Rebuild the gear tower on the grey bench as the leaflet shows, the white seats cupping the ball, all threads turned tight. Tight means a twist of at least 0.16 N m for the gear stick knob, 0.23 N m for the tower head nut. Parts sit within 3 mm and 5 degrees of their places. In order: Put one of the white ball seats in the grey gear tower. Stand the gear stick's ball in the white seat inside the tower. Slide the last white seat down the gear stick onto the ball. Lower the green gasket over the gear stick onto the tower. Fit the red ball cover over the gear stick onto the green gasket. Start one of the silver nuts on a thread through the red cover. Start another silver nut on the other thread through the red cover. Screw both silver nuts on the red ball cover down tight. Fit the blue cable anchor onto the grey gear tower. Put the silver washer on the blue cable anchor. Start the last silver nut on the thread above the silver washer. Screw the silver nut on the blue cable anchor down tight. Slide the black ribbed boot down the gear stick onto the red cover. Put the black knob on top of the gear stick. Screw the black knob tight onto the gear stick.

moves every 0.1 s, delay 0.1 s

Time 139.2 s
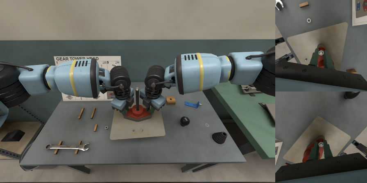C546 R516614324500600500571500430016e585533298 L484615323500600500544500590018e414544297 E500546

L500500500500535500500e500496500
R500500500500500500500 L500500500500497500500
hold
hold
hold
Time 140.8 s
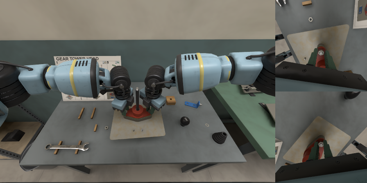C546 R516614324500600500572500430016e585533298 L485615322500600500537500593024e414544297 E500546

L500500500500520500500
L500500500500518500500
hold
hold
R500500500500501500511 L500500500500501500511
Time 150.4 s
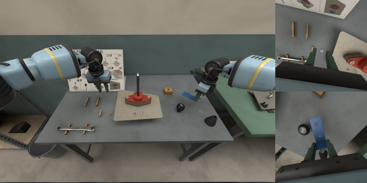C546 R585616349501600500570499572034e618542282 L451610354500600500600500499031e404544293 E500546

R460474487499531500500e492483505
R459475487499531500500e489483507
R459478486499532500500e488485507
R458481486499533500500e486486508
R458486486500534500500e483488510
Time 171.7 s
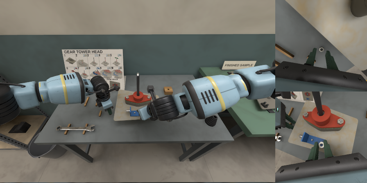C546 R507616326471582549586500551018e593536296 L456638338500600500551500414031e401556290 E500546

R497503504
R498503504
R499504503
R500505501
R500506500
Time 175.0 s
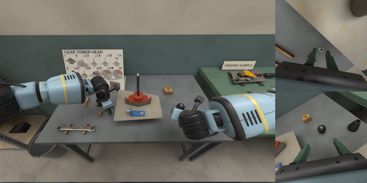C546 R559614322528571565591501459078e614543285 L456638339500600500551500414031e401557291 E500546

R554520491504528496500e510516491
R552521490504527496500e511516490
R552522492503525496500e510515489
R549522495502522496500e510513489
R541520501502516497500e510509490
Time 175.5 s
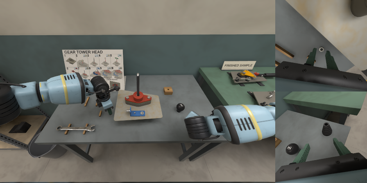C546 R588626318561564547561500421078e620552280 L456638339500600500551500414031e401557291 E500546

R532517505501509498500e508506492
R521512507e505503495
R511507506
R505503503
hold
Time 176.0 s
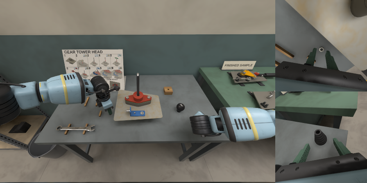C546 R601632321568561540551500414078e624554276 L456638338500600500551500414031e401556291 E500546

hold
R499500500
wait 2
L500501500
L500503499
L500505499
L500506499
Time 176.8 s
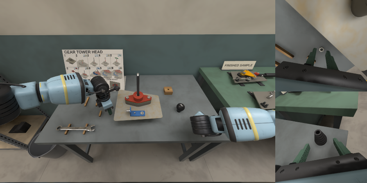C546 R601632321568561541552500414078e624555276 L456638338500600500551500414031e401557291 E500546

L500506499
L500506500500501500500
L500505500
L500505500
L500506500
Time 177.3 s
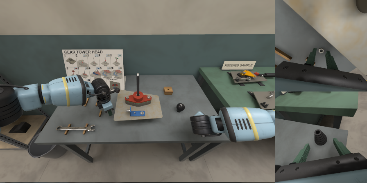C546 R601632321568562541552500414078e624555276 L456642338500600500550500413031e402558290 E500546

L500506500
L500506500
L500505500
L500505500
L500505500
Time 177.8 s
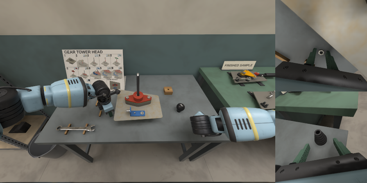C546 R601632321568562541552500414078e624555276 L456644338500600500550500413031e402560290 E500546

L500505500
L500500500
hold
hold
hold
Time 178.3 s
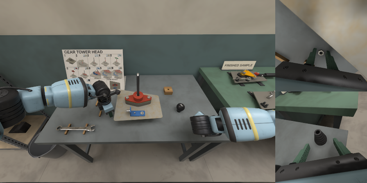C546 R601632321568562541552500414078e624555276 L456645338500600500550500413031e403560290 E500546

hold
hold
hold
L500499500500499500478
hold
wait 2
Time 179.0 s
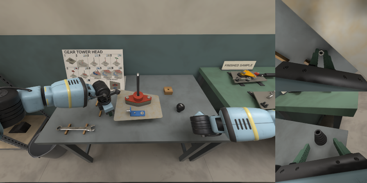C546 R601632321568562541552500414078e624554276 L456645338500600500551500414017e402560290 E500546

hold
hold
L500493500500500500504
L500485499
L503474495
L506467488
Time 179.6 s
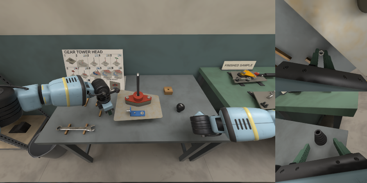C546 R601632321568562541552500414078e624554276 L456640337500600500551500414016e402559290 E500546

L510462479499499501500
L513462471
L515463468499499500500
L516463467
L517463467499499500500e499479500
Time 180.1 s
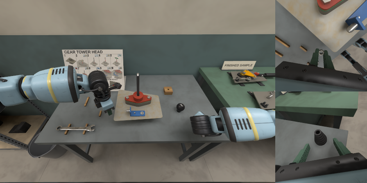C546 R601632321568561541552500414078e624555276 L462620325500600500552500415016e397549289 E500546

L517464468500498500500
L521469474500498500500
L525476482499498500500
L529485493
L533493503499499500500
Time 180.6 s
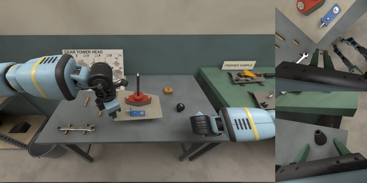C546 R601632321568561541552500414078e624555276 L474604312500600500555500416016e399540291 E500546

L538503513500498500500
L541511521
L541515526501498500500e545507513
L538516526501498500500
L532516520
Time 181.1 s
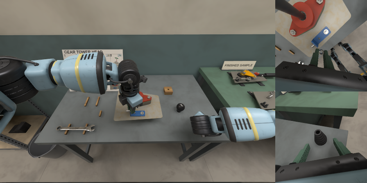C546 R601632321568562541552500414078e624555276 L493607320499600499557500418016e420542298 E500546

L526515512500499499500
L518513506
L511509501
L505505499
hold
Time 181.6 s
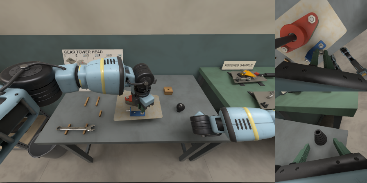C546 R601632321568562541552500414078e624554276 L505614325500600499558500419016e433546300 E500546

L499500500
hold
hold
L500500500
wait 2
L500501501
L501503502501500501500
L502505503
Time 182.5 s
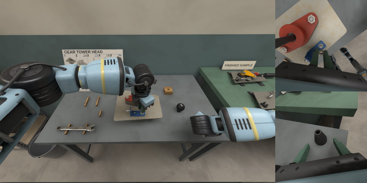C546 R601632321568562541552500414078e624555276 L505614326500600499558500419016e434547300 E500546

L502505503
L501505502
L501505502
L501505501
L501505501
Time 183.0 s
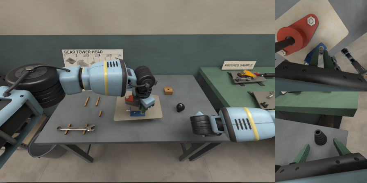C546 R601632321568562541552500414078e624554276 L506617327499600500558501419016e435548300 E500546

L500505500
L500506500500500499500
L500506500
L500506500
L500505500
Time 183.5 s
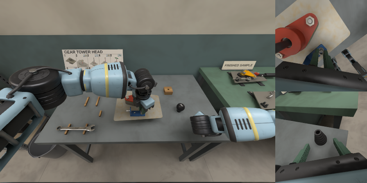C546 R601632321568562541552500414078e624554276 L506620327500600500558500419016e435550300 E500546

L500505500
L500506501
L500507501
L500500501
hold
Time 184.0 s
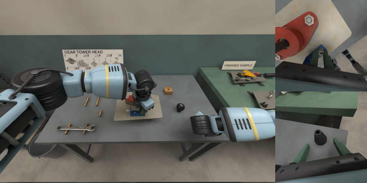C546 R601632321568561541552500414078e624555276 L506622327500600500558500419016e436551300 E500546

hold
hold
hold
hold
L500500501501519500507
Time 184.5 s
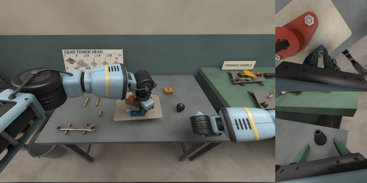C546 R601632321568561541552500414078e624555276 L506622327500600500558500419016e435551300 E500546

L500500501501537500500
L500500501500544501500
L500500501501545501500
L500501501501545500500
L500501501500545500500
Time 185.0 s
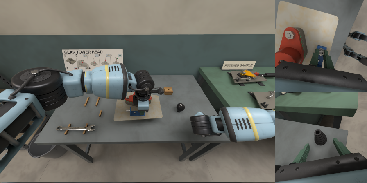C546 R601632321568561541552500414078e624555276 L506622327500600500494500400017e436551300 E500546

L500501501501545500500
L500501501501542500500
L500501501500527501500
L500500501500507501510
L500500501500481500508
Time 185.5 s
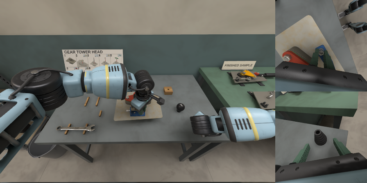C546 R601632321568561541552500414078e624555276 L506622327499600500434500424017e436551300 E500546

L500500501500460500500
L500501500500451500500e500498500
L500500499500450500500
L500500499500450499500
L500500500500450499500
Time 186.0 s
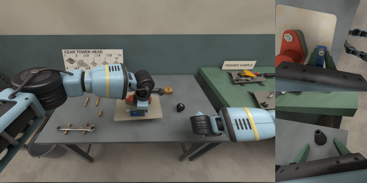C546 R601632321568562541552500414078e624554276 L506622327499600500495500400025e436550300 E500546

L500500500500449500500
L500500500500449500500
L501500500500450500500
L500500500500453500500
L500500500500470500500
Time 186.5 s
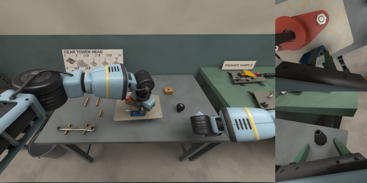C546 R601632321568562541552500414078e624554276 L506622327499600500583501444025e436551300 E500546

L500500500500493500489
L500500500500519500500
L500501499500539500500
L499501500500549500500
L499501500500551501500e501496500
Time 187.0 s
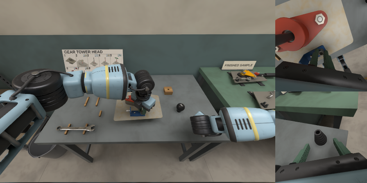C546 R601632321568562541552500414078e624554276 L506622327500600501569501428018e435552300 E500546

L499501500500550501500
L500501500500550500500
L500500501500550500500
L500500501501551500500
L500500501501551500500
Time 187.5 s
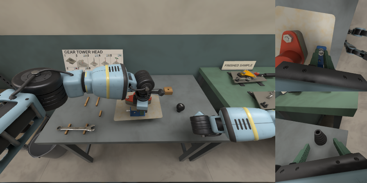C546 R601632321568562541552500414078e624555276 L506622327500600500492500400017e436551300 E500546

L500500501500547500500
L500500501500529500500
L500500501501508500510
L500500501501481500507
L500500501500460500500
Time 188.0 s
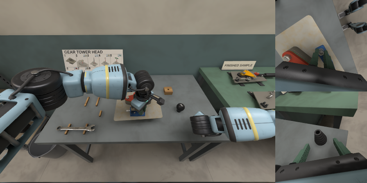C546 R601632321568562541552500414078e624555276 L506622327500600500435500424017e435551300 E500546

L500500500499451500500e501498500
L500500500500450500500
L500500500500450500500
L500501499500450499500
L500500500500450499500
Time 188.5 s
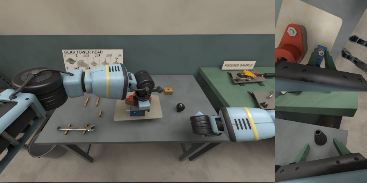C546 R601632321568562541552500414078e624555276 L506622327499600500523500403024e436551300 E500546

L500500500500450500500
L500500500500449500500
L501500500500453500500
L500500500500470500500
L500500500500492500490
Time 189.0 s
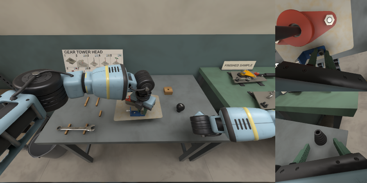C546 R601632321568562541552500414078e624555276 L506622327499600500589501455024e436552300 E500546

L500500500500519500500
L500500500500540500500
L500500500500549500500
L499500500500550500500e500495501
L499500500500550501500
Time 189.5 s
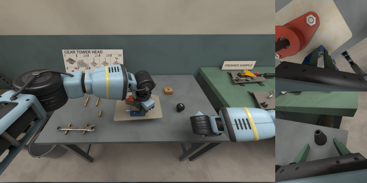C546 R601632321568562541552500414078e624555276 L506622327500600500554500416018e436552300 E500546

L499500500501551501500
L500500501501551500500
L500500501500550500500
L500500501500550501500
L500500501501547501500
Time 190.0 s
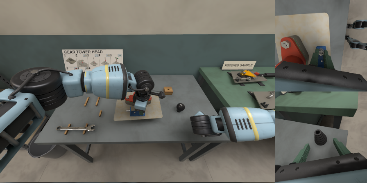C546 R601632321568561541552500414078e624554276 L506622327500600500465500406017e436551300 E500546

L500500501500530500500
L500500501500511500500
hold
hold
L500500501500479500508
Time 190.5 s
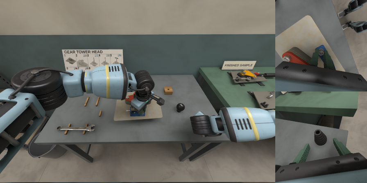C546 R601632321568561541552500414078e624554276 L506622327499600500434500425017e436551300 E500546

L500500501500458500500
L500500500500449500500
L500500499500449499500e500498500
L500500500500449499500
L500500501500450500500
